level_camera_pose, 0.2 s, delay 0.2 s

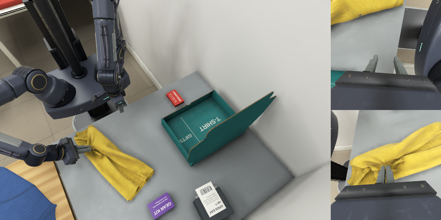R -361 943 347, 60 70 38, 53 0 -85, 3. L -224 872 539, 0 100 0, -53 0 85, 46. Base. Camera 985, 0 86 51, 100 0 0
R410736337560570538553500415003 L444718385500600500447500585046 B500500500

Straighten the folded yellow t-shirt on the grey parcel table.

R413730340554577534553500415000
